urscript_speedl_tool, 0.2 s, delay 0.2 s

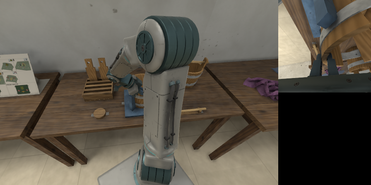R 33 492 481, 63 76 16, -12 -10 99, 11. Base. Camera 678, 0 71 70, 100 0 0

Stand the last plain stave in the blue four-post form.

speedl(in_tool([0.000, 0.000, 0.000, 0.00, 0.00, 0.00]), a=5)
rq_move(199)
set_base([0.000, 0.000, 0.00])
